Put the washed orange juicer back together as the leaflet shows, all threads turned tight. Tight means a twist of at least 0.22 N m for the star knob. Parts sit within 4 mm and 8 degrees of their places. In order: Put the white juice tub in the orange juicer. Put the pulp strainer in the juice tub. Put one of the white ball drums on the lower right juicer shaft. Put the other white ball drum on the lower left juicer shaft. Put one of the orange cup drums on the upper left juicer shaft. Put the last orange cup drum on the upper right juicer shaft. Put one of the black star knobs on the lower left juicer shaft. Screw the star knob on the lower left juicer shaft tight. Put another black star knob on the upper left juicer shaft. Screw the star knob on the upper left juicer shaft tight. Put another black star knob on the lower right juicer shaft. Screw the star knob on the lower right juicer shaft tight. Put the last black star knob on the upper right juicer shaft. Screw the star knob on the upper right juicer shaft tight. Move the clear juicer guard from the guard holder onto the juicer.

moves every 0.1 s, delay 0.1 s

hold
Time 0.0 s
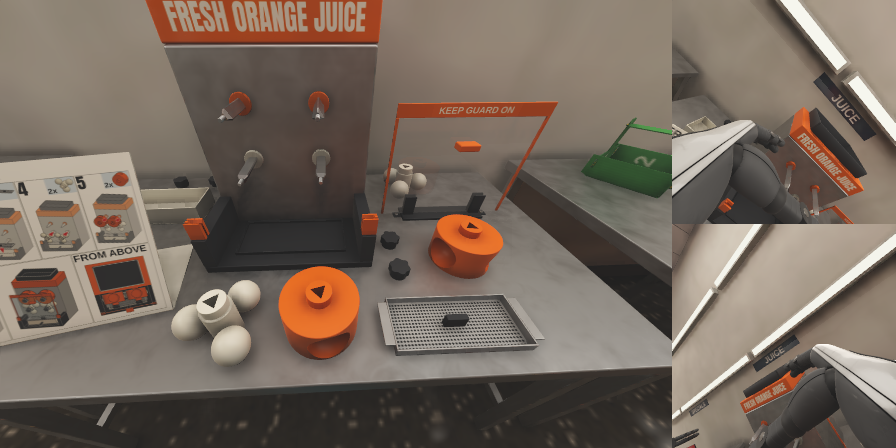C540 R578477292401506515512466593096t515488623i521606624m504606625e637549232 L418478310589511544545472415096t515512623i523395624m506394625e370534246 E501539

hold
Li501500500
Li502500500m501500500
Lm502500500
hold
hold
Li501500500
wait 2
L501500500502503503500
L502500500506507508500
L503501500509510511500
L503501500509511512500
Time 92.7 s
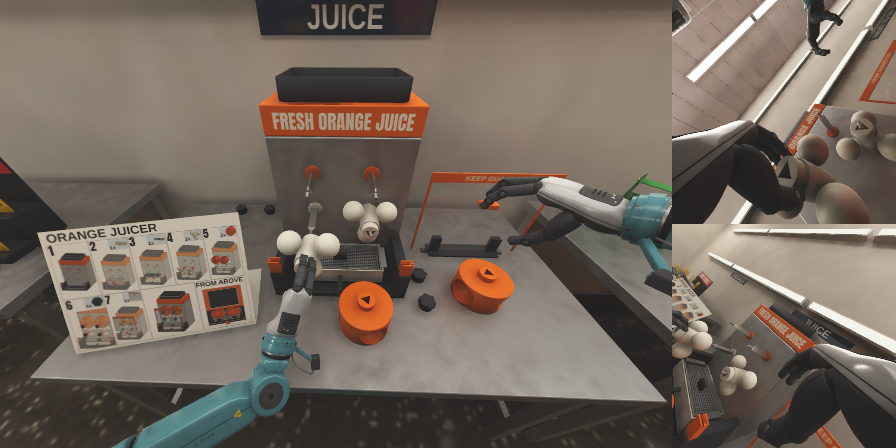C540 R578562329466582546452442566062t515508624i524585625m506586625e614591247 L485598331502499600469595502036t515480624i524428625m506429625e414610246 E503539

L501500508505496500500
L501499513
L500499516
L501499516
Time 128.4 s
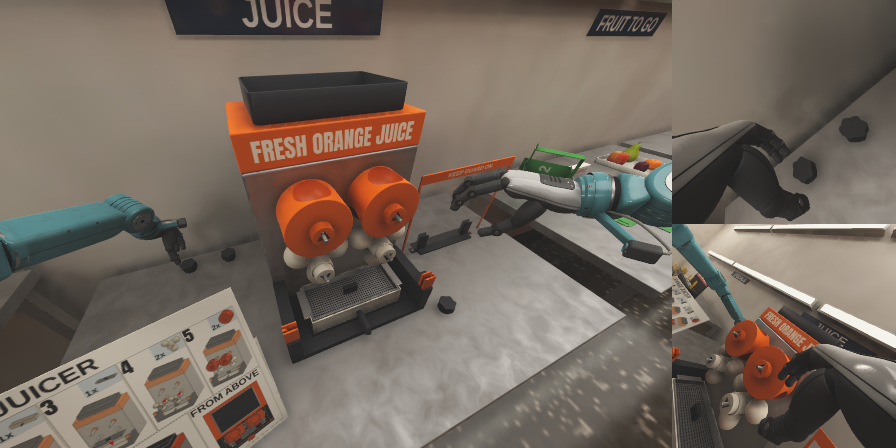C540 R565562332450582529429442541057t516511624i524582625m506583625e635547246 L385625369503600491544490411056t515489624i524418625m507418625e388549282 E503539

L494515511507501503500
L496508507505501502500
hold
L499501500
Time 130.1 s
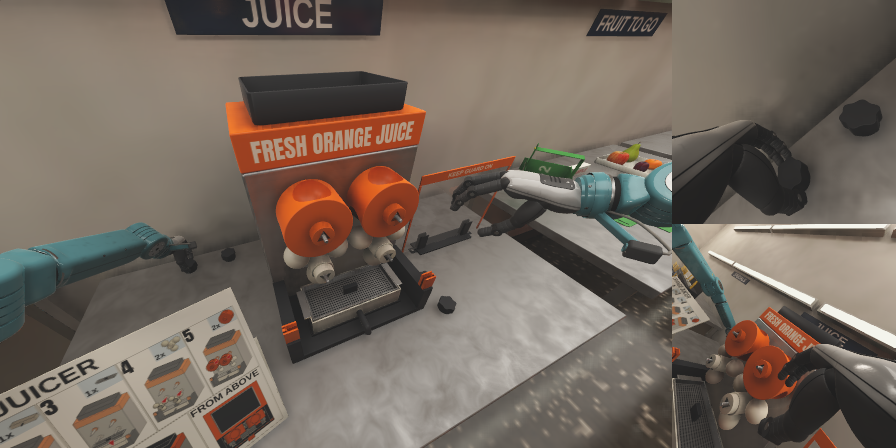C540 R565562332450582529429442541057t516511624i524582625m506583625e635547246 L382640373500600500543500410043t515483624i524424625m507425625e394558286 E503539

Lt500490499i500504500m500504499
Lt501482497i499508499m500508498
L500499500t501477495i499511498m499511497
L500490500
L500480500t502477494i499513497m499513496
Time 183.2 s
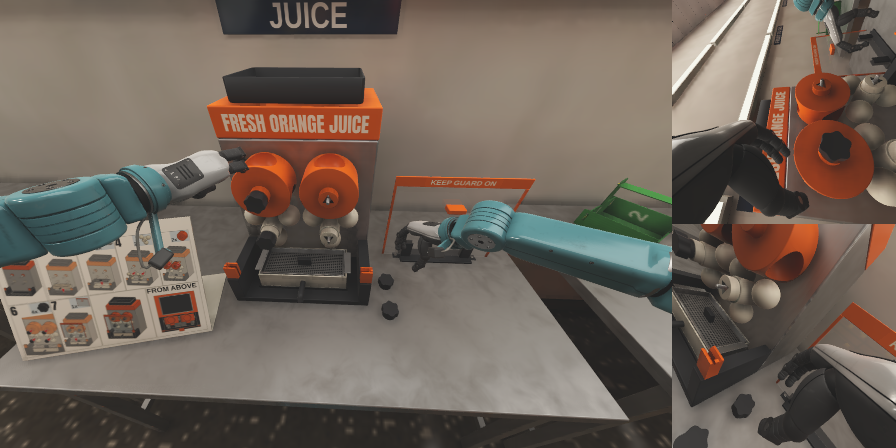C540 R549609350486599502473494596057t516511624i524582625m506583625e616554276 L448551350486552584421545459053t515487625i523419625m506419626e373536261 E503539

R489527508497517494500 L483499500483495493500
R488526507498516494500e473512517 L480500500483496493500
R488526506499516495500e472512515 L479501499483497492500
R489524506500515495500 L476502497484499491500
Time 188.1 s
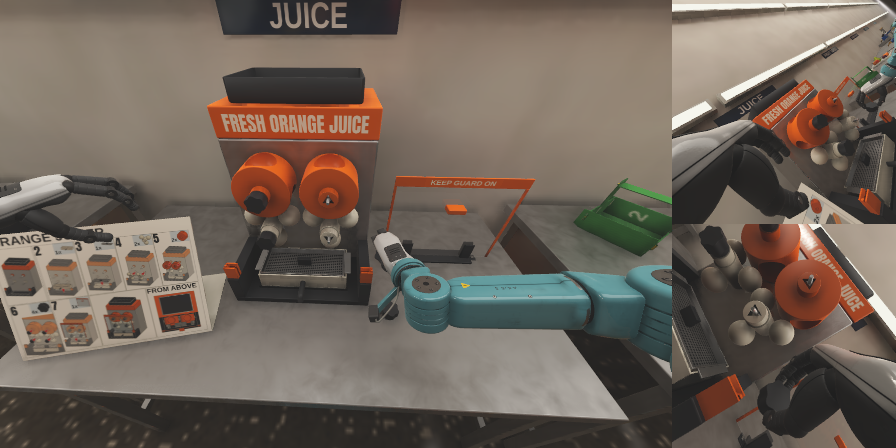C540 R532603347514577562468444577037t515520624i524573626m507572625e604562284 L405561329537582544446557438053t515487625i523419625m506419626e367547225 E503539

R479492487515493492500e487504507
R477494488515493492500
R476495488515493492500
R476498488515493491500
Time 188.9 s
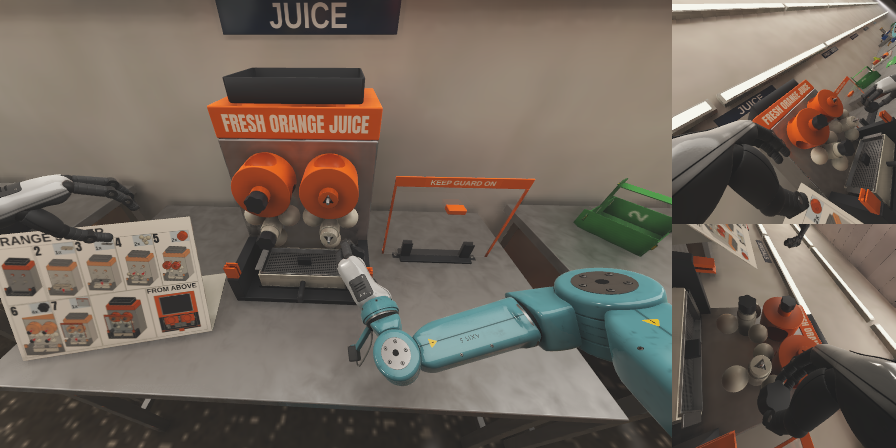C540 R513597338512539591440429538037t515520624i524573626m507572625e590568289 L405561329537582544446557438053t515487625i523419625m506419626e367547225 E503539

R477503493516495491500e478507504
R479503496515495492500e479506504
R481503500515495492500
R484503506514496492500e487506500
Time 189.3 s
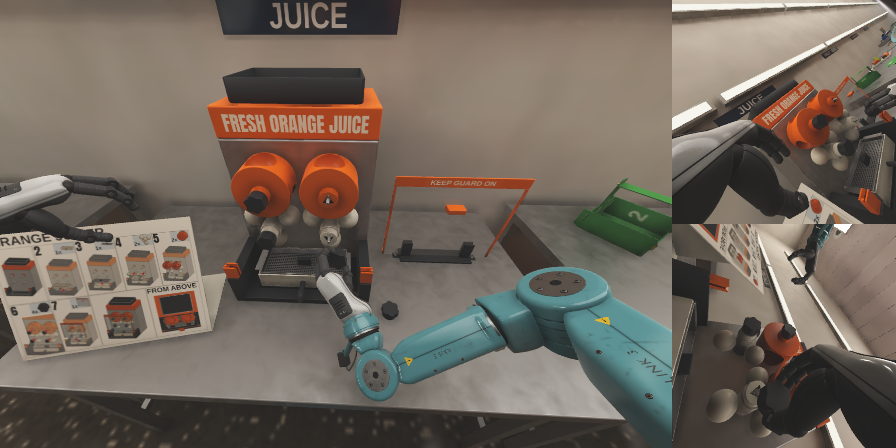C540 R502597335508515599429431516037t516520624i524573626m507572625e581571291 L405561329537582544446557438053t515487625i523419625m506419626e367547225 E503539

R491502514509497495500e495507497
R497501519 L500500500
R500500515
hold
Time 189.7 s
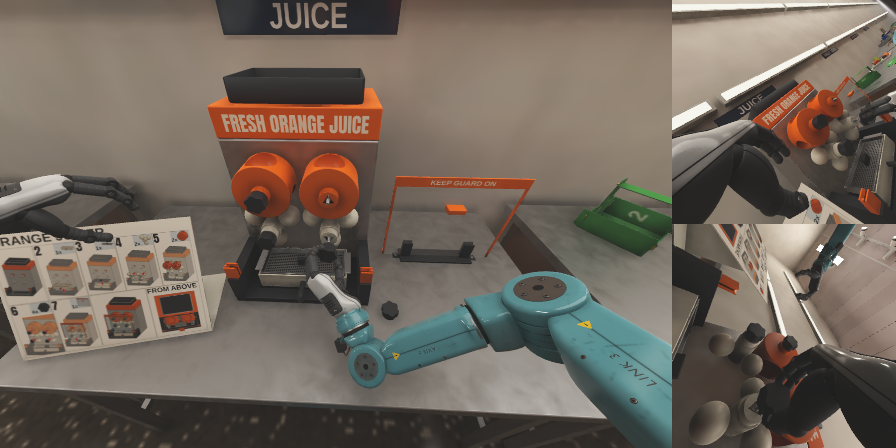C540 R498597340504500600424435503037t516520624i524573626m507572625e577574291 L405561329537582544446557438053t515487625i523419625m506419626e367547225 E503539

R500500501
hold
hold
R501500503500501499500
R502500505
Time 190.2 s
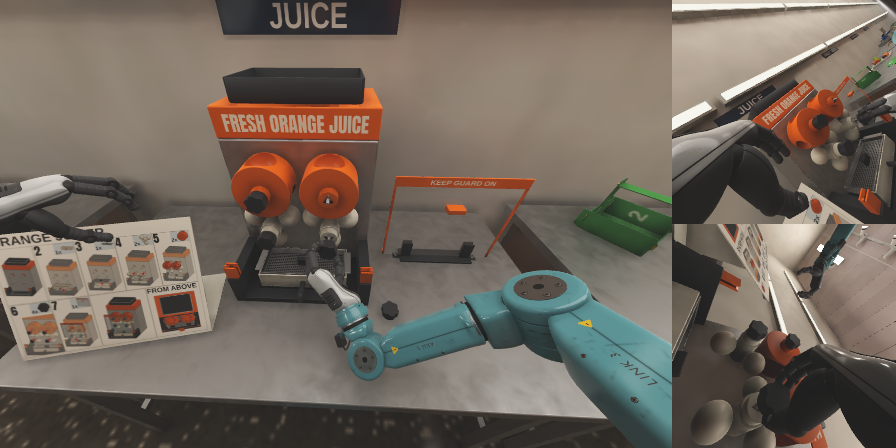C540 R498597342504501600424435504037t516520624i524573626m507572625e577573291 L405562329537582544446557438053t515487625i523419625m506419626e367547225 E503539

R501500507
R501500508501500500500
R500499508
R500500508
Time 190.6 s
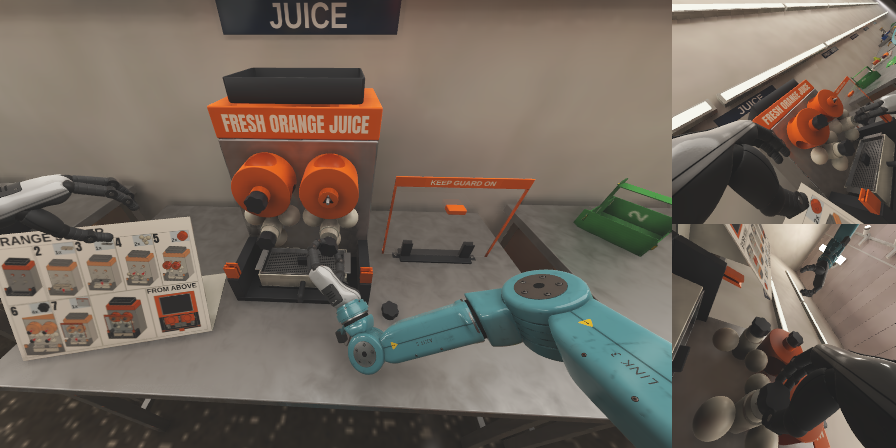C540 R498597345505500600423436504037t516520624i524573626m507572625e577573291 L405562329537582544446557438053t515487625i523419625m506419626e367547225 E503539

R500500506
hold
Rt501518496i499491498
Rt501517496
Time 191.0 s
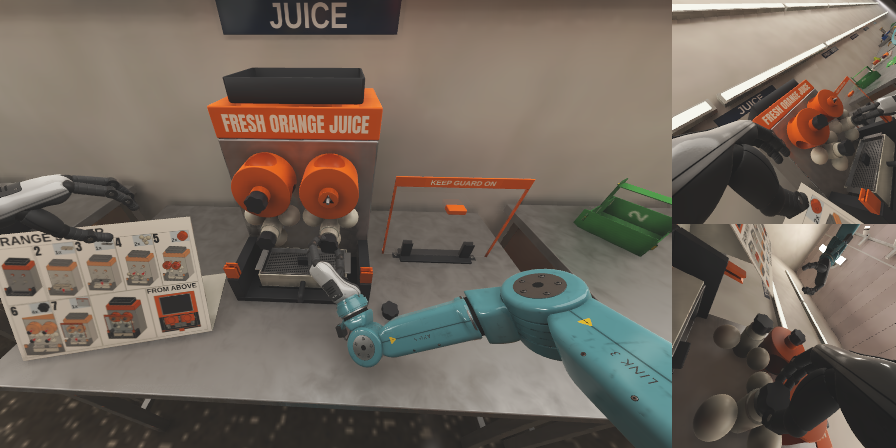C540 R498597347505500600423436504037t516520624i524573625m507572625e577573291 L405562329537582544446557438053t515487625i523419625m506419626e367547225 E503539

hold
Ri499492498
R501500501
R501500502t500518496i499491498
R500500504500500504500
R500500504501500523500t501521495i499489498m499490497e490525489
R500499503502500544500t502524494i498488497m499489496e476540481
R501500503503500554500t502526493i498488497m499488496
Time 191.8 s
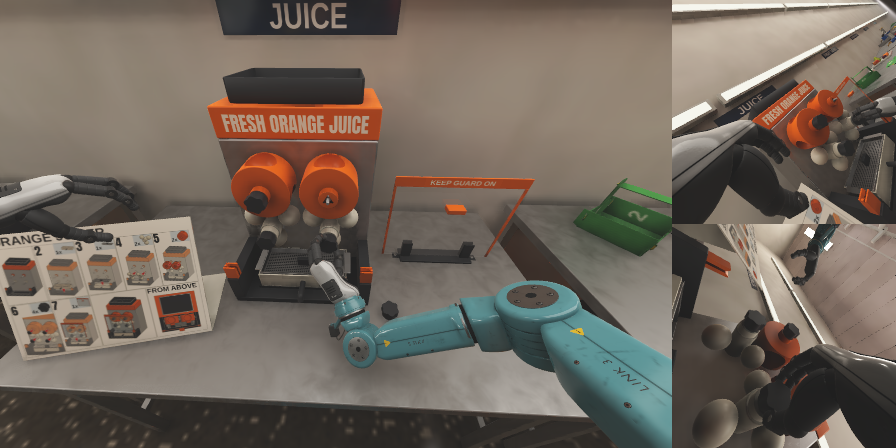C540 R498597348505500600439421503037t515520624i524572625m506572625e575577290 L405561330537582544446557438053t515487625i523419625m506419626e367547226 E503539

R501500502503500553500t502520495i499491498m500491497
R501500501502500534500t500507499i500497500m500498500
R500500501501500513500t500499500i501501500m500501501
Rt500499500i500502500m500502501
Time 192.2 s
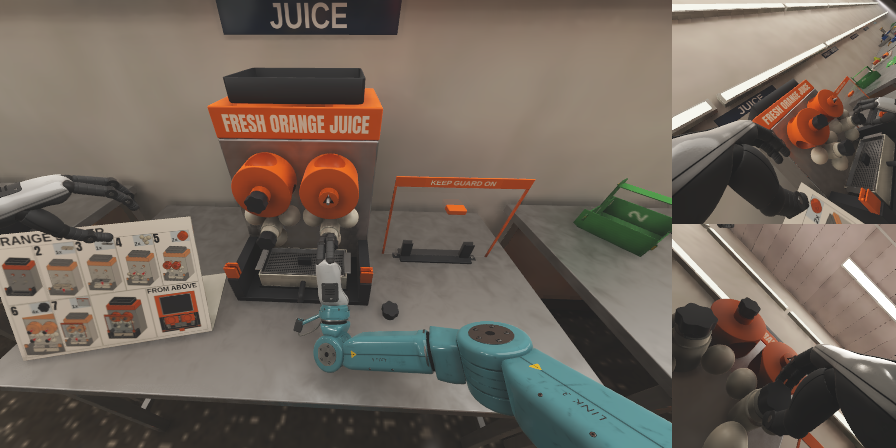C540 R499597348505499600495400500037t515519624i524572625m506571625e561591282 L405562329537582544446557438053t515487625i523419625m506419626e367547225 E503539

Rt500499500i500503500m500503500
Rt500498500i500503500m500503500
Rt500495500i500506500m500507500
Rt500492500i500508500m500509500
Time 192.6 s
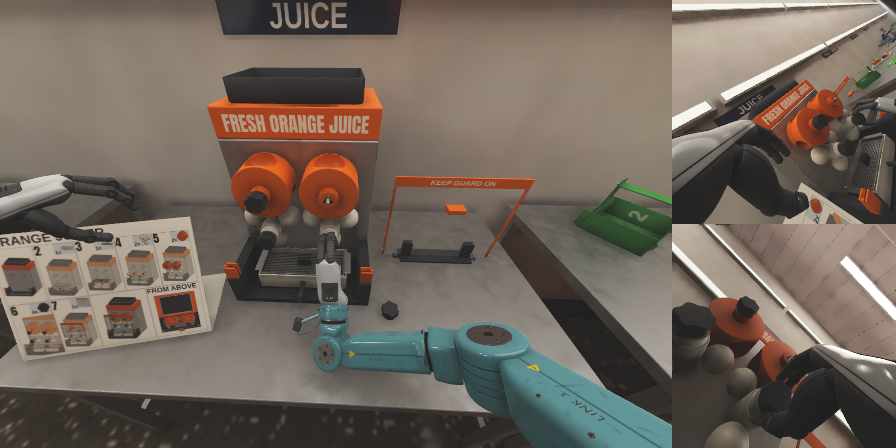C540 R499597348505499600495400500043t515517624i524575625m506575625e560591281 L405562329537582544446557438053t515487625i523419625m506419626e367547225 E503539

Rt500494500
hold
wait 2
R500499500
R500494501499500501500i499501500
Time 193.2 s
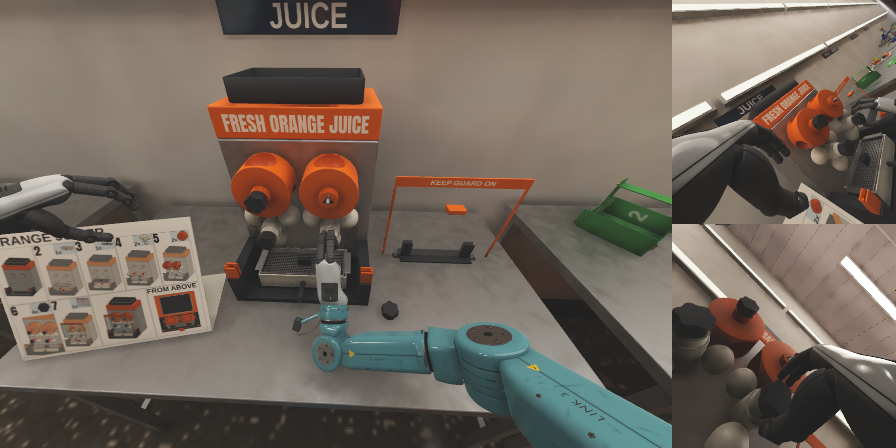C540 R499597348505499600495400500057t515510624i524582625m506583625e560591281 L405562329537582544446557438053t515487625i523419625m506419626e367547225 E503539

R498489502
R490489502500500498500e496492506
R482490501500500495500
R482485501500500493500t502504500
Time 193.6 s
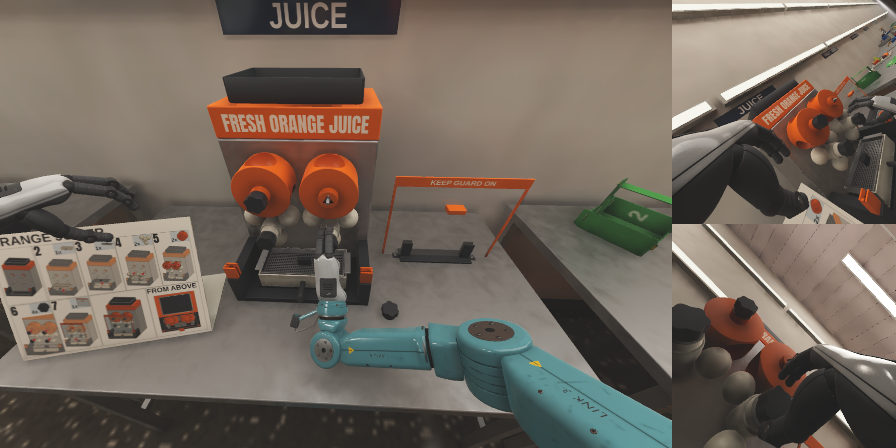C540 R497594349505500600495400501061t514507624i523583625m506583625e560589283 L405561329537582544446557438053t515487625i523419625m506419626e367547225 E503539

R488481500500500493500t502507500
R498479500500500494500t500509500
R506480500500500494500t497510500
R515485500500500493500t494508500
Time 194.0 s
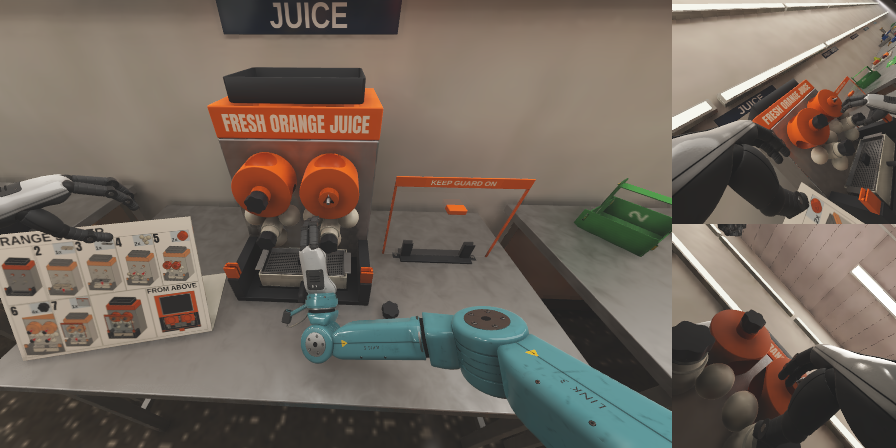C540 R491587349505500600485401501061t521507624i523583625m506583625e560585285 L405562329537582544446557438053t515487625i523419625m506419626e367547225 E503539

R520493501499500493500t492504500
R522503501499501493500t491499500e524492504
R520511501500501493500t492495500
R514519502500500492500t495490500
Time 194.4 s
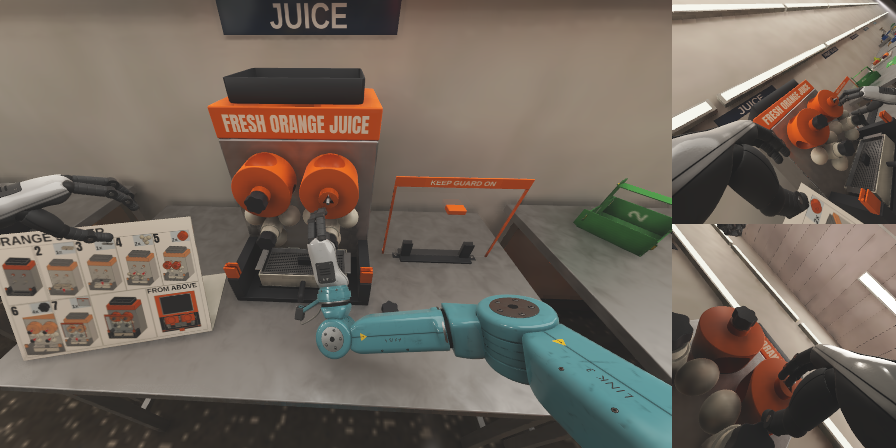C540 R497583349505500600477403501047t516521624i523583625m506583625e569582288 L405561330537582544446557438053t515487625i523419625m506419626e367547226 E503539

R507523502499500493500t498488500
R498524501499500493500t502488501
R489521500500500493500t504491501
R482515500500500494500t506494501
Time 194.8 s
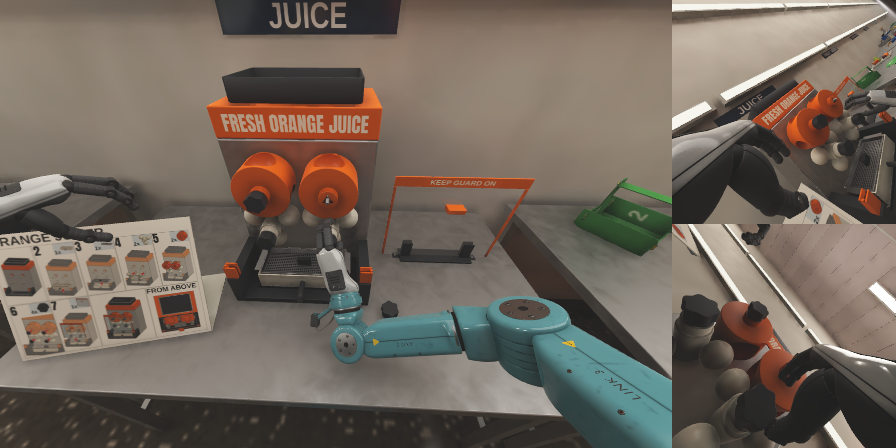C540 R500590349505500600467406502057t508511624i523583625m506583625e572583287 L405561329537582544446557438053t515487625i523419625m506419626e367547225 E503539

R478508500499500494500t507498500
R478498501499500494500t506501500
R480491501499499494500t506504500e489491506
R486484500500499494500t504507500
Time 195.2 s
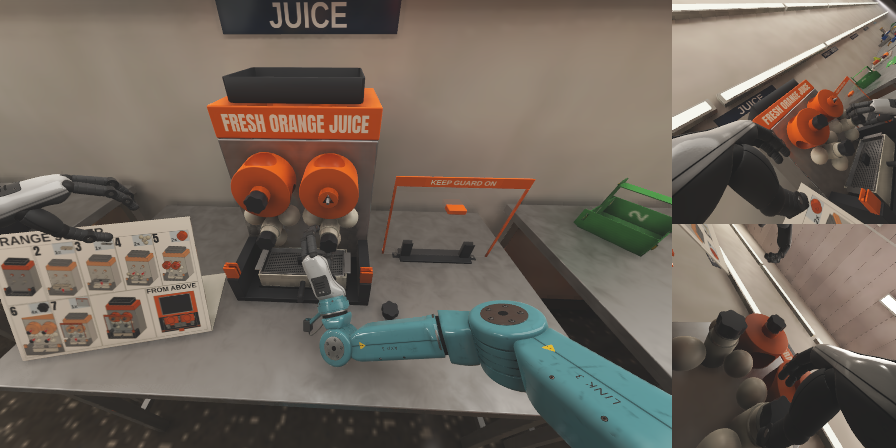C540 R492594349505500600458409503066t514502624i523583625m506583625e565584286 L405561329537582544446557438053t515487625i523419625m506419626e367547225 E503539

R494480500500500493500t501509500
R504480500500500493500t498510500
R513483500500501494500t494508500
R520491501500501493500t492503500
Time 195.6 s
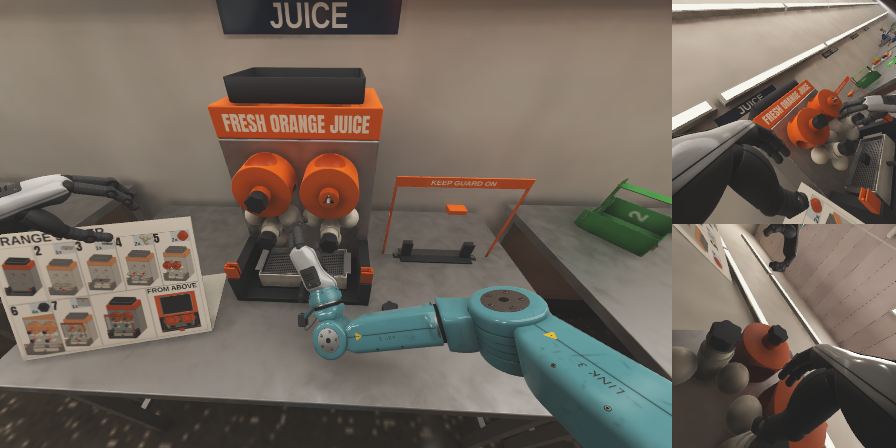C540 R488587349504500600449414502058t524510624i523583625m506583625e566579290 L405562329537582544446557438053t515487625i523419625m506419626e367547225 E503539

R523499502499501492500t490498500
R522509502499501493500t490493501
R519517502500500493500t493490501e515497499
R510523502500500493500t498488501
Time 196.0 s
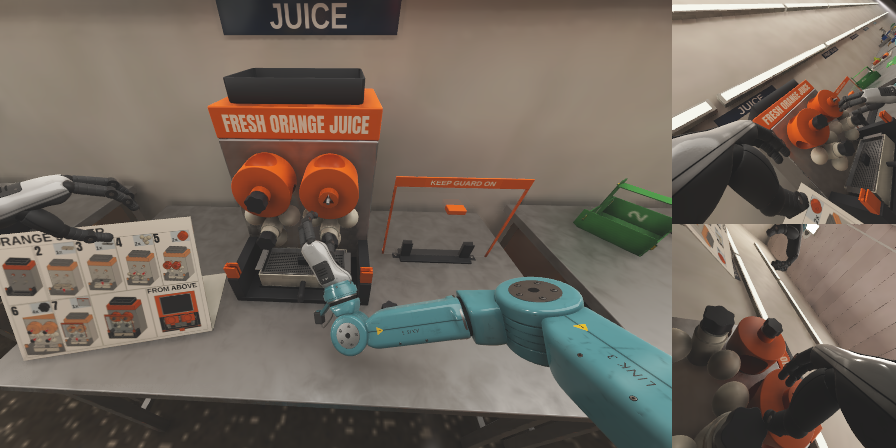C540 R495585349505500600442419503048t513520624i523583625m506583625e575576291 L405562330537582544446557438053t515487625i523419625m506419626e367547226 E503539

R501524501499500493500t501489500
R492523500499500493500t504492500
R485519501500500494500t506495500
R480511501500500494500t507499500
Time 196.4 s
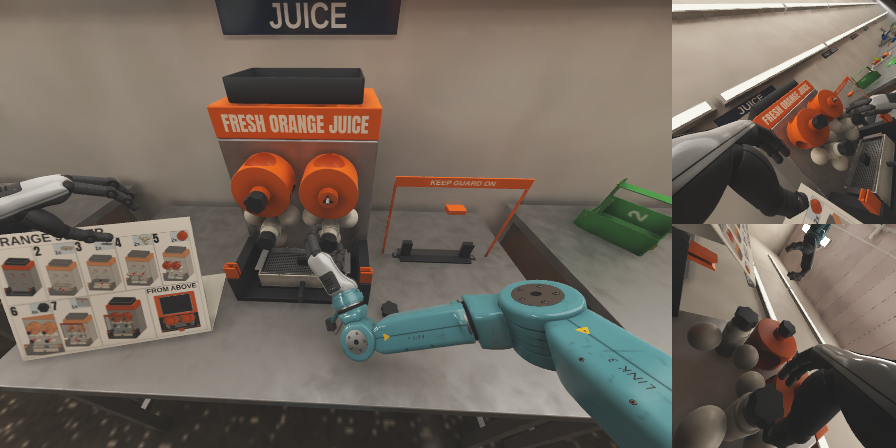C540 R497593349505500600433425503061t508507624i523583625m506583625e575577290 L405561329537582544446557438053t515487625i523419625m506419626e367547225 E503539

R478502500499500494500t507502500
R480493500499500494500t506505500e488492506
R484486500500499494500t503508501
R491481500500500493500t500509501
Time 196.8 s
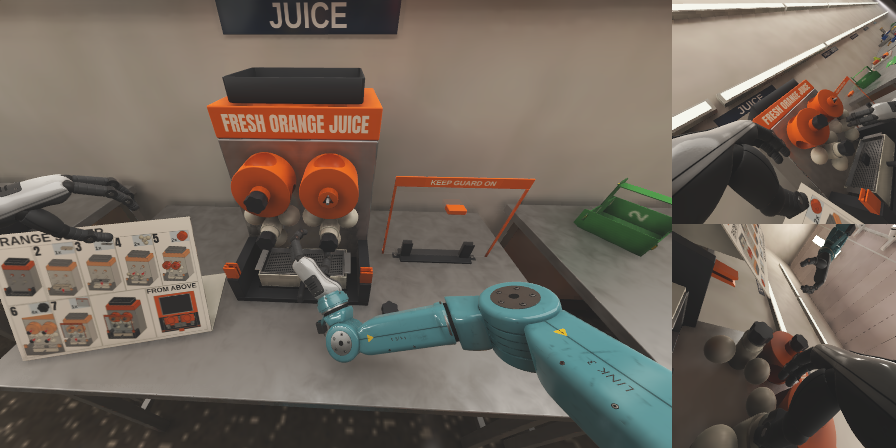C540 R488595349505501600427432504066t518502624i523583625m506583625e568577290 L405561329537582544446557438053t515487625i523419625m506419626e367547225 E503539

R501479500500500493500t495510500
R511482501500500493500t493506500
R519488502500501493500t491501500
R523497502499501493500t490496500
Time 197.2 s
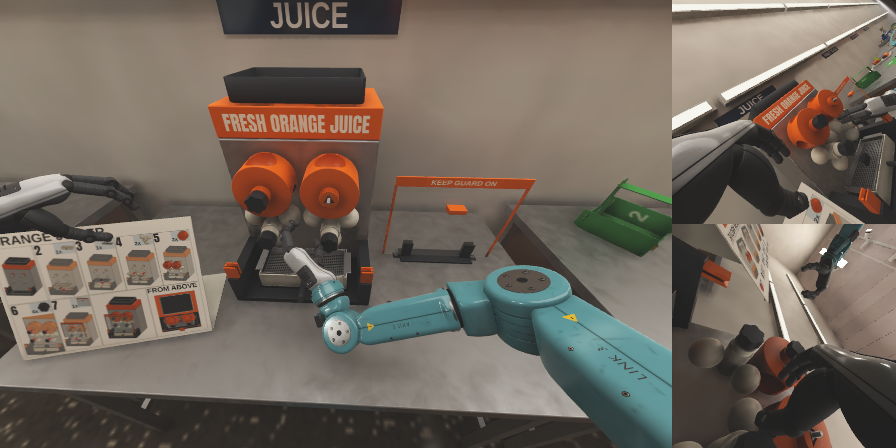C540 R486588349504500600421439503051t522517624i523583625m506583625e571571293 L405561329537582544446557438053t515487625i523419625m506419626e367547225 E503539

R523506502499501493500t491492500e521490500
R520515502499500493500t495489500e515495499
R514521501500500493500t499489500e509501497
R506524501500500493500t503490500e501506497
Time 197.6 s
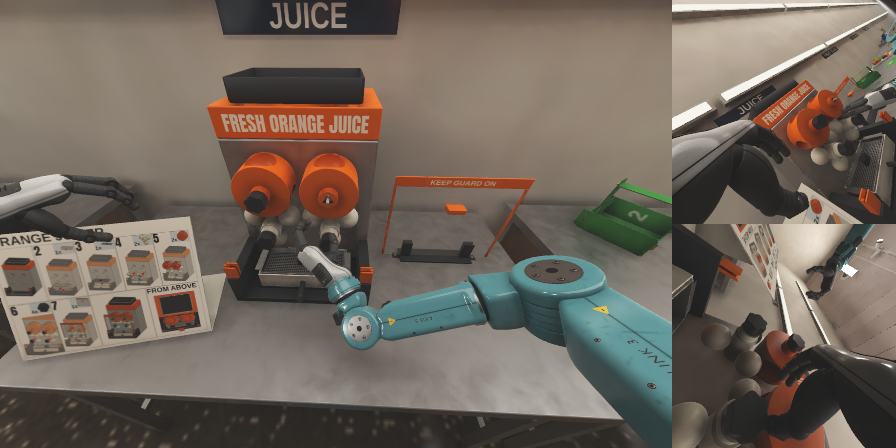C540 R494588349504500600415447504052t509516624i523583625m506583625e578567293 L405561329537582544446557438053t515487625i523419625m506419626e367547225 E503539

R497525501499500494500t505493500e493508498
R488521500499500494500t507496501
R482514500499500494500t507500501e485510499
R479505500499500494500t507504501e487510498
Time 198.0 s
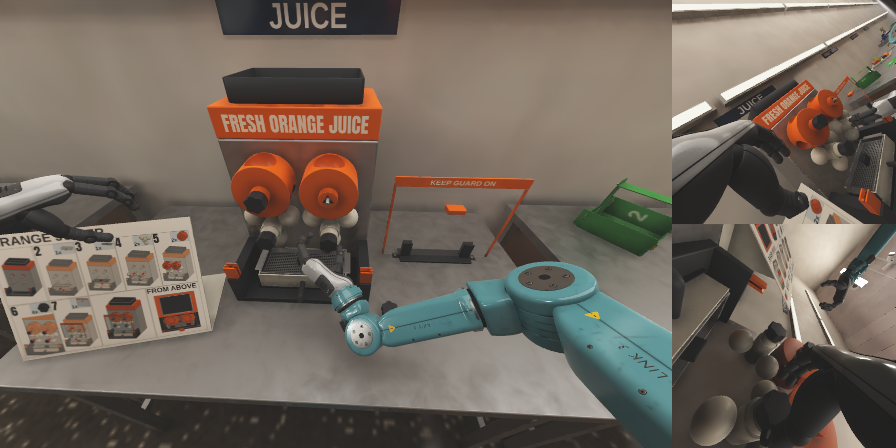C540 R494598349505500600411456504065t510503624i523583625m506583625e576570293 L405562330537582544446557438053t515487625i523419625m506419626e367547225 E503539

R479497500500500494500t505507501
R482488500500499494500t503511501
R488482501500500493500t499512500
R496478500500500493500t495514500
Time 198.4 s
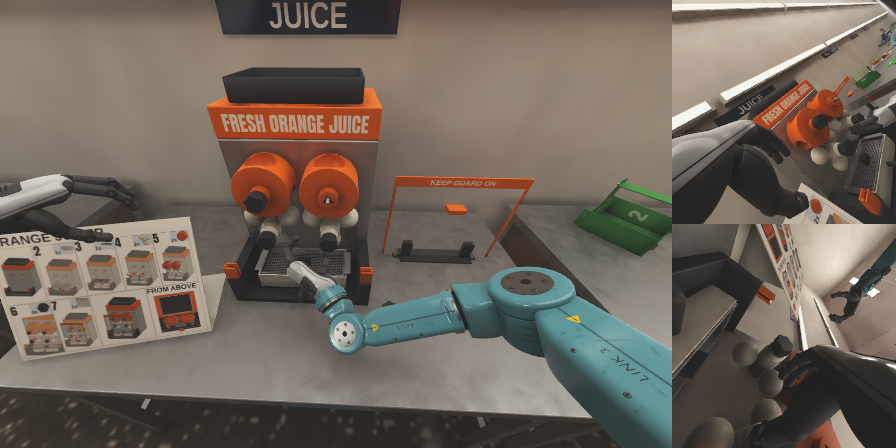C540 R486598349505501600407464505068t523500624i523583625m506583625e571572292 L405562329537582544446557438053t515487625i523419625m506419626e367547225 E503539

R506478501500500493500t489510500
R515481501501500493500t485507500
R523491502500501492500t484498500
R525503502500501492500t488493500e520487500
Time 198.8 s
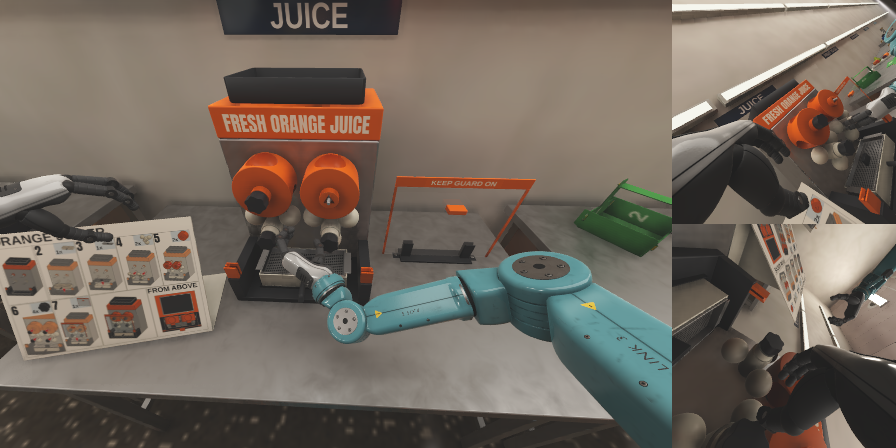C540 R486590349504500600404472504047t521521624i523583625m506583625e575566295 L405562330537582544446557438053t515487625i523419625m506419626e367547226 E503539

R523512502500500493500t493490500e516492499
R516519501499500493500t498489500
R510522500499500494500t502491500
R510516499t505494501
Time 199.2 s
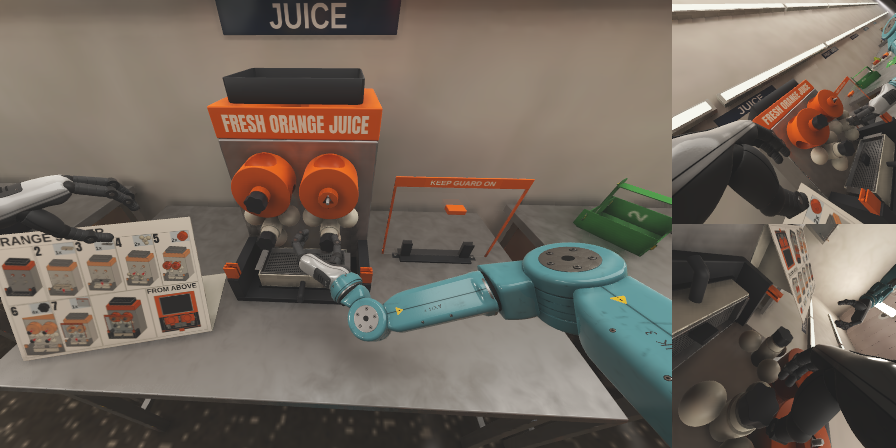C540 R494593349505500600402483504055t507513623i523583625m506583625e581563294 L405562330537582544446557438053t515487625i523419625m506419626e367547225 E503539

R512509499499500499500t508497501
R509502500t506500501
Rt504502500
R500500500t502503500
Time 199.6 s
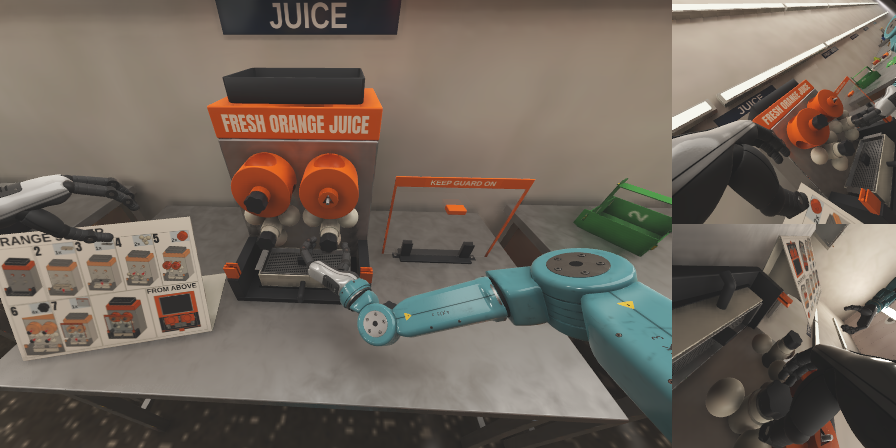C540 R498597349504501600401486505061t513507624i523583625m506583625e584564293 L405562329537582544446557438053t515487625i523419625m506419626e367547225 E503539

Rt501503500i500497500m500497500
Rt500508500i500491500m500492500
Rt500513500i500488500m500488500
Rt500512500i500489500m500489500
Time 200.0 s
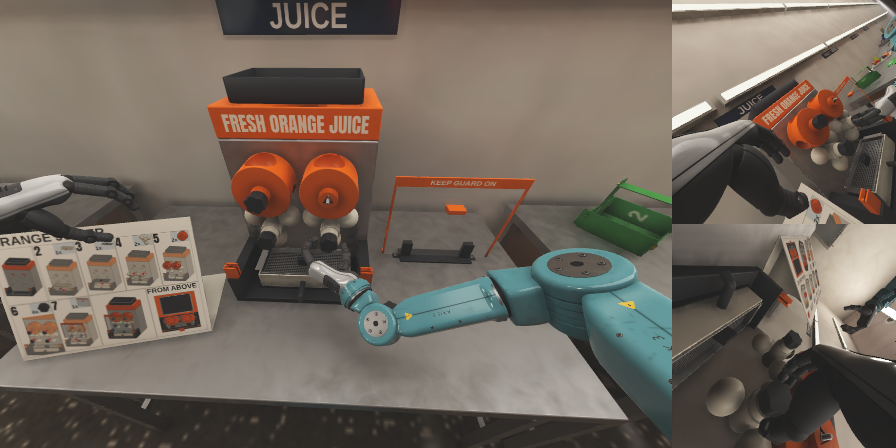C540 R498597349505501600401486505050t515513624i523578625m506578625e584564293 L405562330537582544446557438053t515487625i523419625m506419626e367547225 E503539

Rt500509500i500496500m500495500
Rt500501500i500499500m500498499
Rt501512498i499495499m500494498
Rt502521495i499489498m500489497
R500500500500500503500t502524493i499487497m500488496
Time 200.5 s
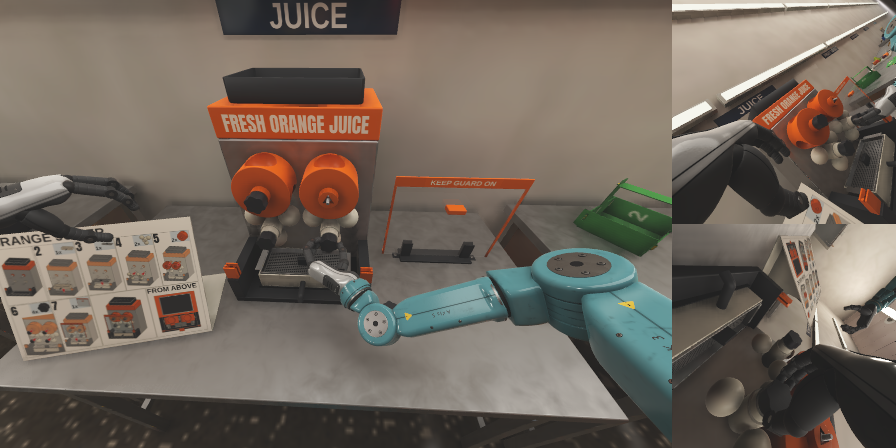C540 R498597349505501600401486505038t515520624i523573625m506573625e584564293 L405562329537582544446557438053t515487625i523419625m506419626e367547225 E503539

R500500500501500521500t502525493i499485497m500486496e497520494
R500500499502501541500t503525493m500486496
R500501499502500550500e482545484
R500501499503500552500
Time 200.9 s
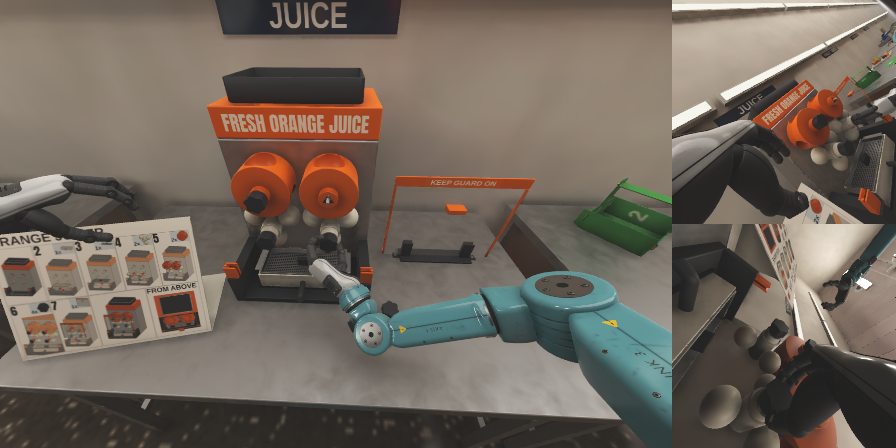C540 R498597349505501600414449505034t512522624i525571625m507571625e582572290 L405561329537582544446557438053t515487625i523419625m506419626e367547225 E503539

R500500499503500552500t507522494i498489497m499488496e465537483
R500500498502500549500t508519496i497490498m499489497
R500500498502500532500t510517497i497491498m499490497
Rt511515497i497492498m500491497
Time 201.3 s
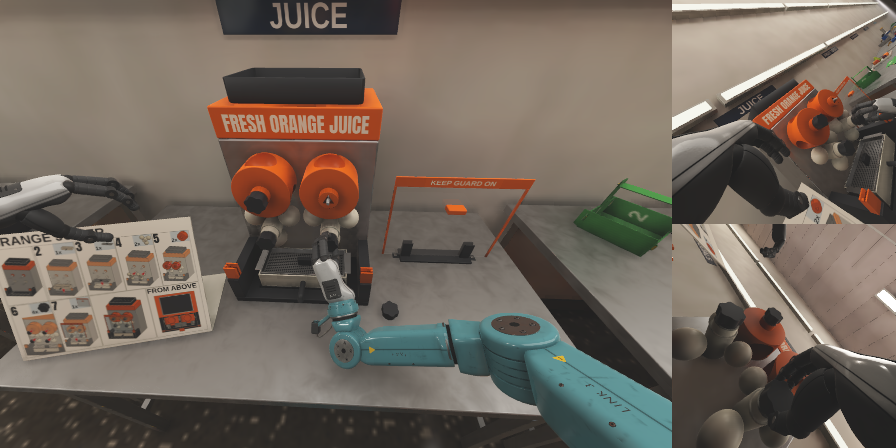C540 R498598349504501600467406502033t509522623i525570625m506571625e570588283 L405562329537582544446557438053t515487625i523419625m506419626e367547225 E503539

Rt513513498m500492498
Rt514512498i498493498m500493497
R500499498500500505500t513510499m499493498
R500499499501500519500i497493499
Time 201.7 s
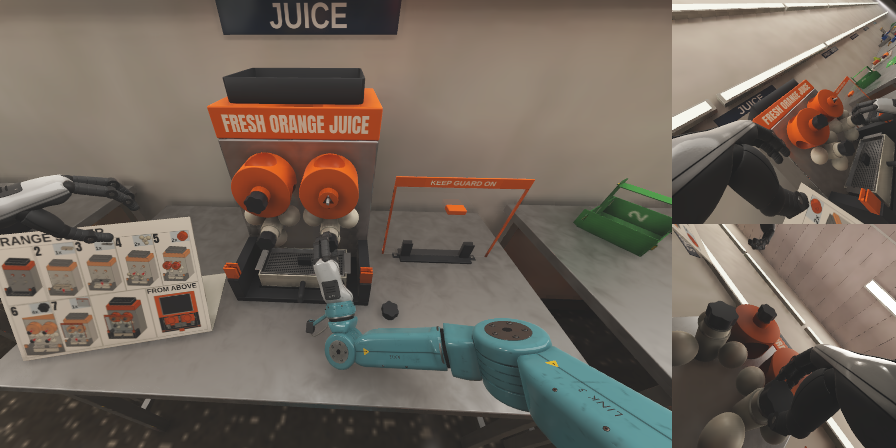C540 R499598349504500600471404502034t509522624i525571625m507571626e567589282 L405562330537582544446557438053t515487625i523419625m506419626e367547225 E503539

R499500499501500532500t509508499i498495499m499495498
R499500498501501525500t503503500i499498500m500499500
Rt502500500i500499500m501502500
Rt503499500i499500500m501502500
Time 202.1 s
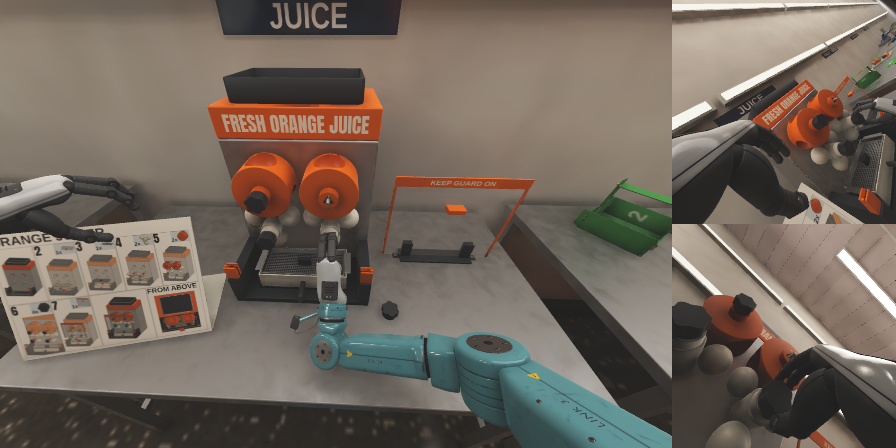C540 R499597349505500600501400500036t506521623i526573626m506571626e560593279 L405562330537582544446557438053t515487625i523419625m506419626e367547225 E503539

R499501499500500502500t503498500i500501499m501503500
Rt503498500i499501499m500503500
R499500500t504495500i499504499m500506499
Rt506492501i499507500m499509500
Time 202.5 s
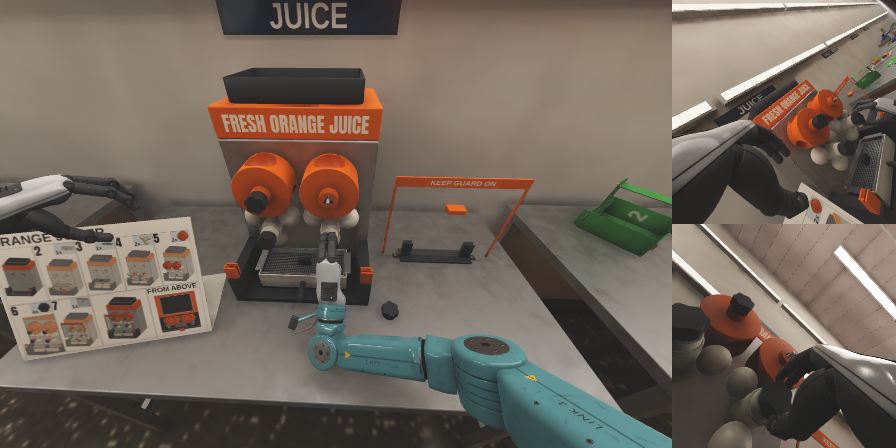C540 R499598349505500600503400500042t508518624i525575625m507575626e559594278 L405562330537582544446557438053t515487625i523419625m506419626e367547225 E503539

Rt505495501i499506500m500506500
Ri499503500
R500499498t502500500e501498503
R500499486
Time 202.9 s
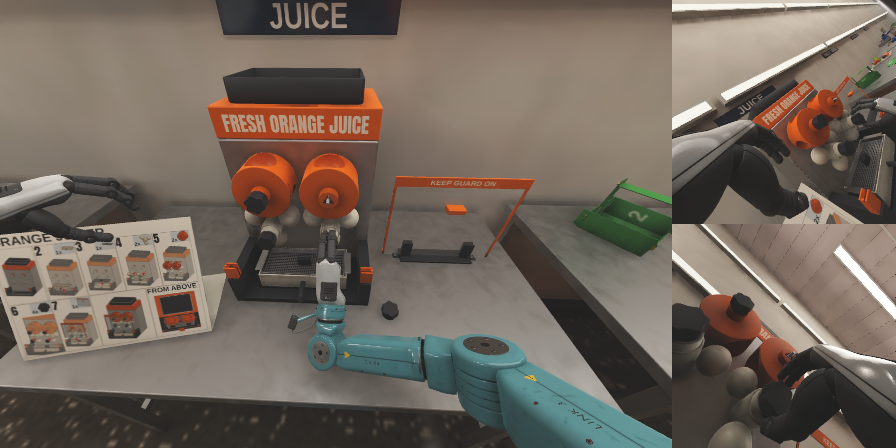C540 R498598349505501600504400500054t514512624i524581625m507581626e558594278 L405562330537582544446557438053t515487625i523419625m506419626e367547225 E503539

R500500475499499499500t501499500i500501500m500501500
R504502472494498498500
R508503475488497497500
R512504481485496496500
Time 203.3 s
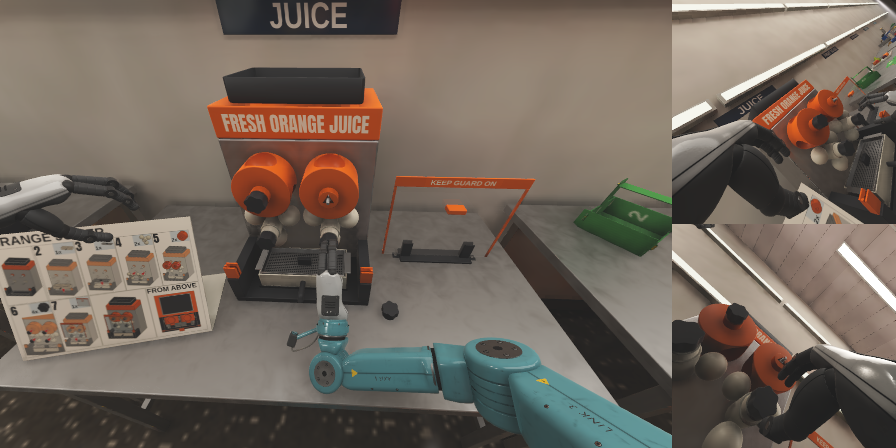C540 R499598339503507600502400507055t515512624i524582625m507582625e564595278 L405561329537582544446557438053t515487625i523419625m506419626e367547225 E503539

R515504486483496495500
R518504489483496495500
R519505490483495495500
R520506491483495495500
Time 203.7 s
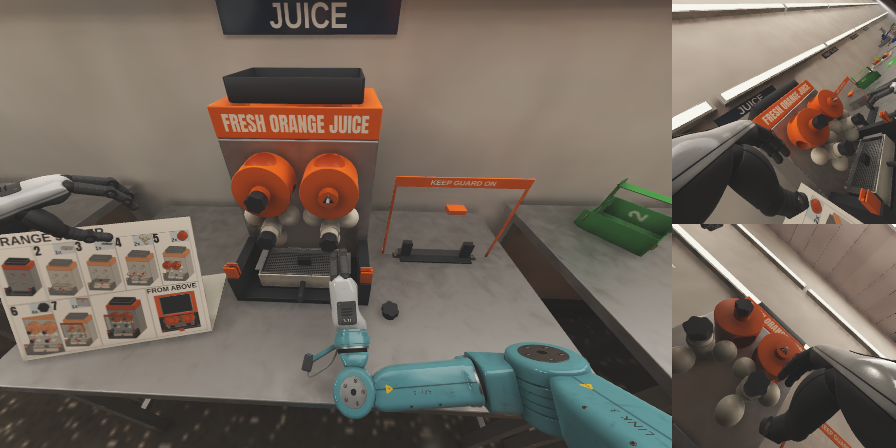C540 R506601332498532595494405531055t515512624i524582625m507582625e578594276 L405561329537582544446557438053t515487625i523419625m506419626e367547225 E503539

R520507492482496495500
R521507492482496495500
R521507493483495495500
R522508493483495495500e530481497
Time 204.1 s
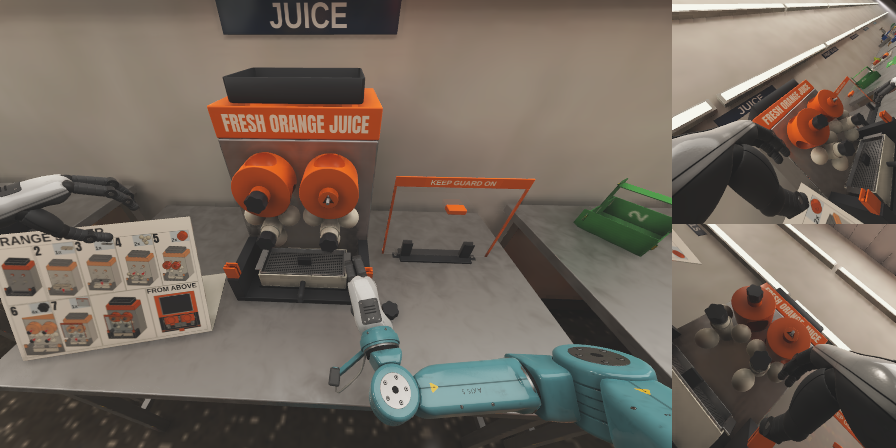C540 R515605328495556583484418555055t515512624i524582625m507582625e593590273 L405561329537582544446557438053t515487625i523419625m506419626e367547225 E503539

R522509494483495494500
R522510494482495494500
R522510495482495495500
R522511497482495496500
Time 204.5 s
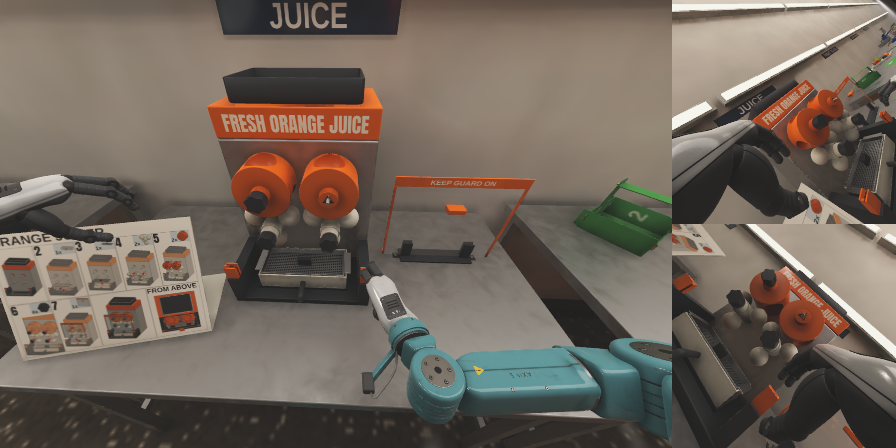C540 R524609325495576565473436572055t515512624i524582625m507582625e605582271 L405562329537582544446557438053t515487625i523419625m506419626e367547225 E503539

R521513500482496495500
R520514502482496495500e517475499
R519516503482495496500e515475500
R517517506482495496500
